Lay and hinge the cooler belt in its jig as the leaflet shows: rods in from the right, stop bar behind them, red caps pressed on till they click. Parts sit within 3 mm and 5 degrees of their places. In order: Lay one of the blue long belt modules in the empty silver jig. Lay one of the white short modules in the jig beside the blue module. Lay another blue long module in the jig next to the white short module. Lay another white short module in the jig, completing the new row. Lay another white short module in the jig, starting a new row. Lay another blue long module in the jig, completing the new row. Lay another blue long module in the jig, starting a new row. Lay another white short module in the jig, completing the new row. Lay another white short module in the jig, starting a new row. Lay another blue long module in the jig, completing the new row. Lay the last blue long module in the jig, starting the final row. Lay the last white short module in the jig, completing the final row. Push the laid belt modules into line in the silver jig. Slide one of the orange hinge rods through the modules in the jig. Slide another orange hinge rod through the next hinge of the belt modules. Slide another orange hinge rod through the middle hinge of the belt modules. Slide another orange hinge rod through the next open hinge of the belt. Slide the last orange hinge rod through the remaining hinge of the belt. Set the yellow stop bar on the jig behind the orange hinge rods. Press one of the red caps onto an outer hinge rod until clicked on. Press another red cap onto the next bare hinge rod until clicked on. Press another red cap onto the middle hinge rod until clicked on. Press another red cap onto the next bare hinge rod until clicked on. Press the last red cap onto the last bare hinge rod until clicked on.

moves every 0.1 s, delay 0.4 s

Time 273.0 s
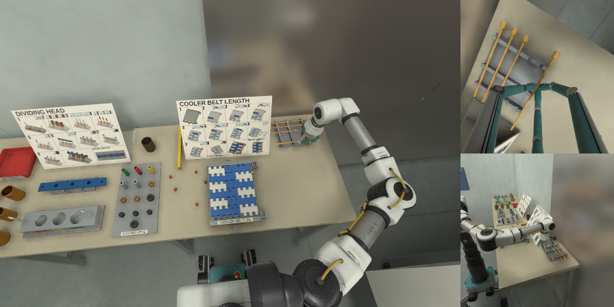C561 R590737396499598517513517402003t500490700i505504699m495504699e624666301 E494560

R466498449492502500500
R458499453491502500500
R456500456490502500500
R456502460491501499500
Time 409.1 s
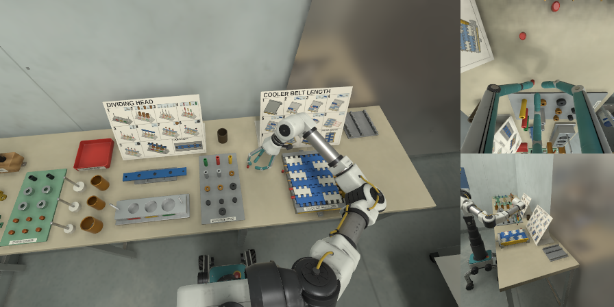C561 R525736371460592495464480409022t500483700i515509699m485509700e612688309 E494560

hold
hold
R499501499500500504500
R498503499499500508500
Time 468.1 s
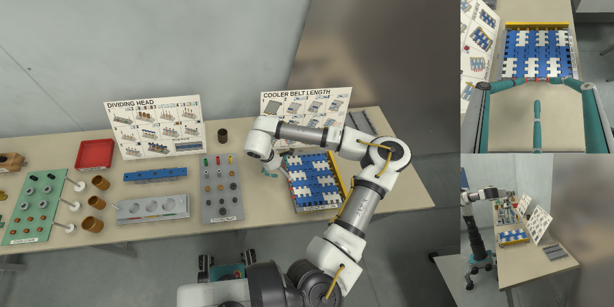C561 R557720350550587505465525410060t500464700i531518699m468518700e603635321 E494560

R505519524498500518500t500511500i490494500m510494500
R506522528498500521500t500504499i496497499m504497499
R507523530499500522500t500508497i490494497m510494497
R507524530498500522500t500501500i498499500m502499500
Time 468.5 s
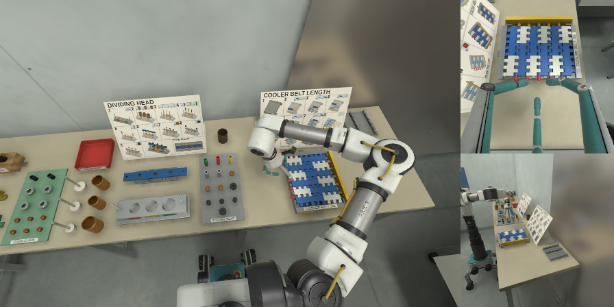C561 R557723354542591504463521409037t500476700i522513699m479513700e607637318 E494560

R506524527499500520500t500503500i497498500m504498500
R505523523499500518500t500498502i502502502m497502502
R504521516500500513500i501501501
R503519510500500508500
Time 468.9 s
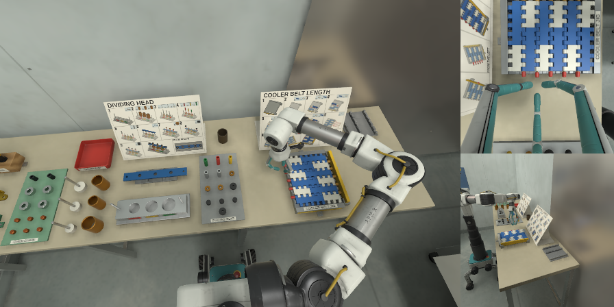C561 R558732363519598501460509409016t500485698i512507698m488507698e616644312 E494560

R501514505
R499509502
R499504500
hold
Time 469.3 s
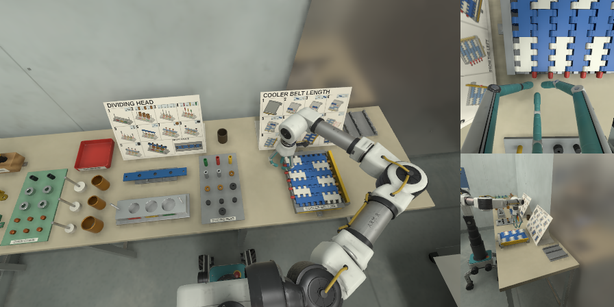C561 R558740370502600499459500409021t500483700i514508699m485508700e619650309 E494560

hold
R499499498
hold
hold
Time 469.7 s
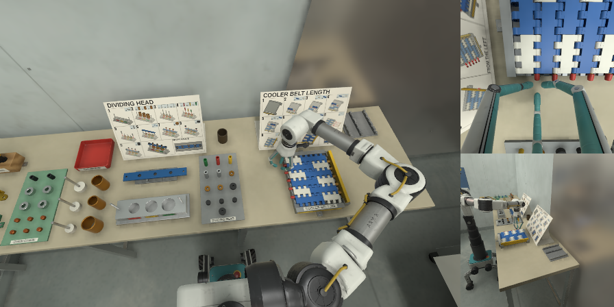C561 R558742371501600500459500409021t500483700i514508699m485509700e619651309 E494560

R501500499
R504501500
R506501501
R508501501
R507500500
R506499499
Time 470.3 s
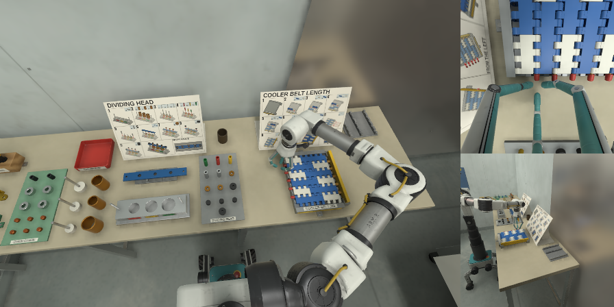C561 R559743371501600500459500409021t500483700i514508699m485509700e619652309 E494560

R503499499
R502499499500500500500t500499500
hold
Ri502499500
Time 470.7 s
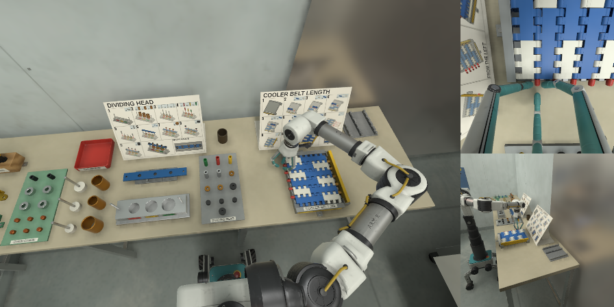C561 R561743371501600500459500409020t500484700i514509699m485509700e620652307 E494560

Rt500498500
Rt500504500i497496500m505497500
hold
hold
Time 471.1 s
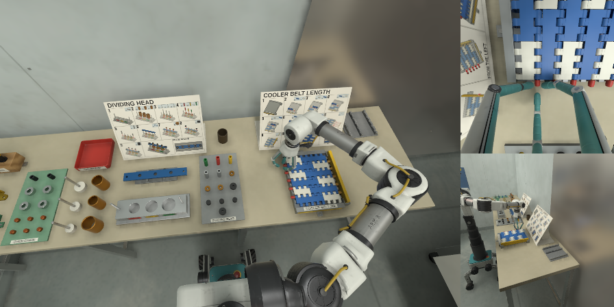C561 R562743371500600500459500409020t500484699i513509699m485509700e621652307 E494560

Rt500499500i501499500m505497500
Rt500499500m505497500
Rm505497500
Rm505497499
Rt500503499i496496498m505497497
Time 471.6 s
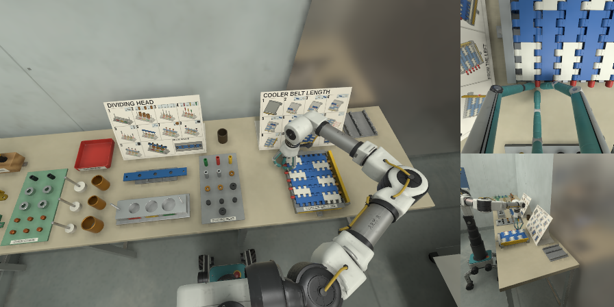C561 R562743371501600500459500409011t500488699i511508700m491505700e621652307 E494560

Rt500505499i494495498m505497497
Ri493495498m504498498
Rt500503499i496496499m501500500
hold
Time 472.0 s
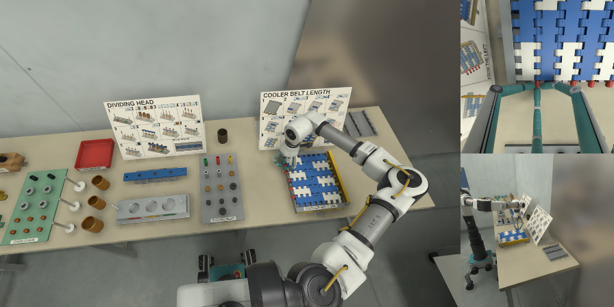C561 R562743371501600500459500409006t500488699i510507699m498501699e621652307 E494560

Rt500503499i497495498m502499499
Rm501499499
Rm502499499
Ri497495499m501499500
hold
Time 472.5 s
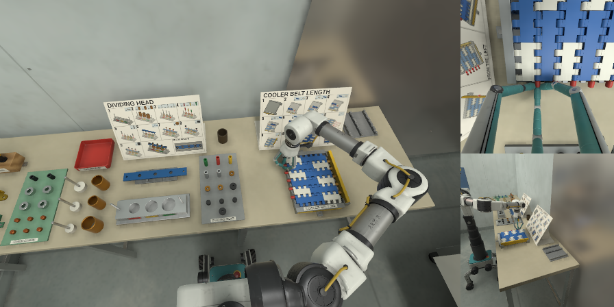C561 R562743371501600500459500409004t500489699i509507699m499501698e621652307 E494560

R499499498
hold
R498499497
R498499497
R498499497
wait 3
Rt500502499i498498499
Rt500501500i499500500m500501500
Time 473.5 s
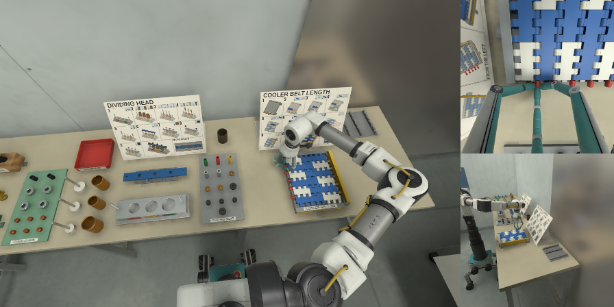C561 R562743370501600500459500409004t500488699i509507699m499500698e621652307 E494560

Rt500499500i501501500m499501500
Rt500498500i502501500m498501500
Rt500498500i503501500m497501500
Rt500497500i503501500m497501500
Rt500496500m497502500
Rt500496500
Rt500496500
hold
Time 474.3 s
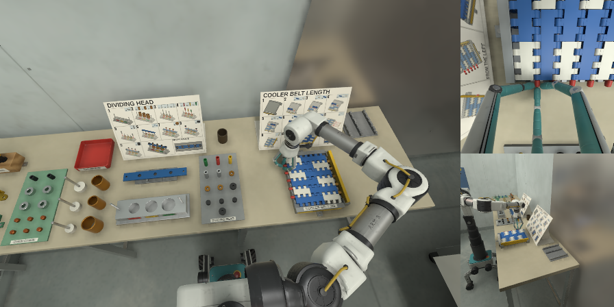C561 R562743370501600500459500409009t500486699i512508699m497502698e621652307 E494560

R499498499
R498497499t500497501
R495492498e499495501
R491487498
R488480495501500498500t500494500i505503500m489506501
R486477491501500495500t500489500i510505500m483510501
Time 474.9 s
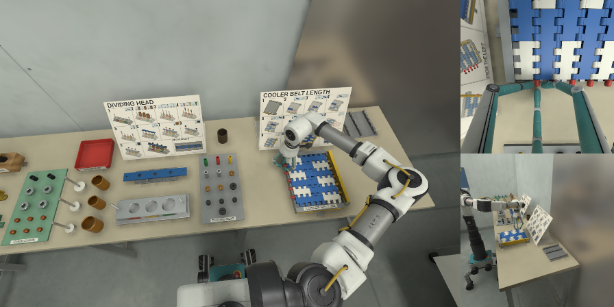C561 R562743370501600500459500409014t500483698i513509699m494503698e621652307 E494560

R484475486501500490500t500485500i515507500m479512501
R483477479501500486500t500487500i514507500m484509501
R482479475502500482500t500494500m490506500
R483481472502500480500
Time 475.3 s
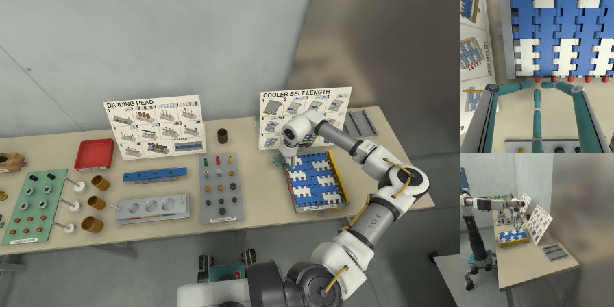C561 R559739370502600500459501409023t500477699i516510699m489506699e619649308 E494560

R483482471502500478500
R483482471502500478500
R483483472502500478500e461481527
R485484474502500480500e462483524
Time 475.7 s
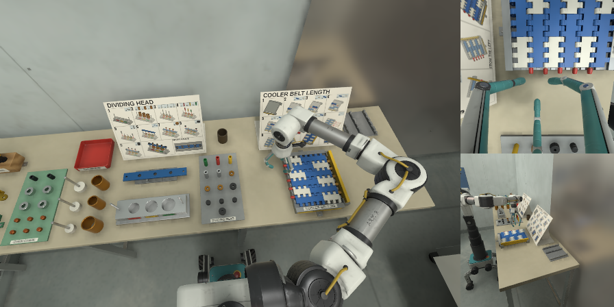C561 R555732363517598502460509409059t500463699i531518700m469518699e613643314 E494560

R488486478502500483500e464484520
R491490483501500487500e473487514
R494494489500500492500e481487508
R496496493500500496500e487490504
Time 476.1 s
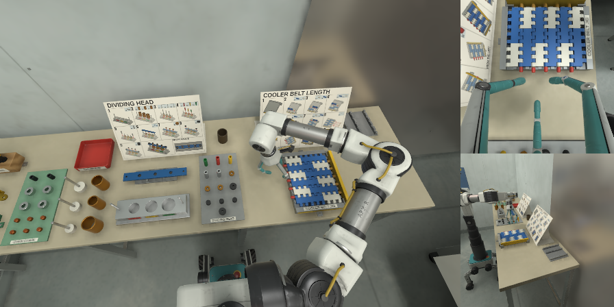C561 R551726354541591505463521409060t500464699i532518700m468518699e601637323 E494560

Re495491500
hold
hold
hold
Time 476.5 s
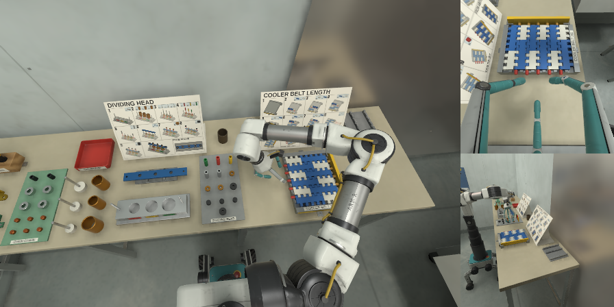C561 R550723349553584506467527410060t500464699i532518700m468518699e593633327 E494560

hold
hold
hold
hold
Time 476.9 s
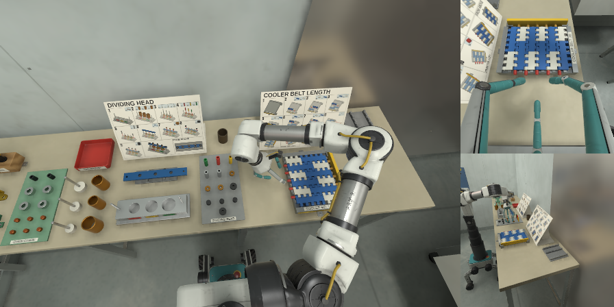C561 R550722349554584506467527410060t500464699i532518700m468518699e592631327 E494560

hold
hold
hold
hold
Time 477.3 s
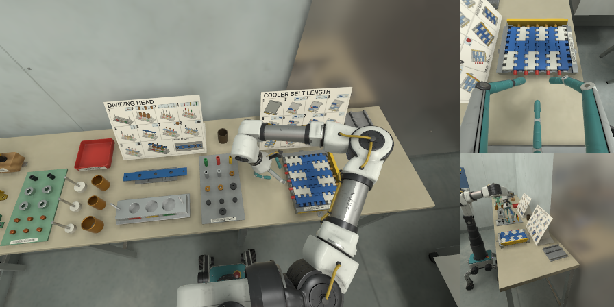C561 R550722349554584506467527410060t500464699i532518700m468518699e592631327 E494560

R499499499
hold
hold
hold
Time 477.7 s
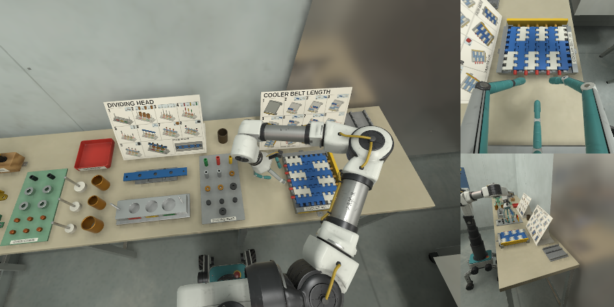C561 R550722349554584506467527410060t500464699i532518700m468518699e592631327 E494560

done
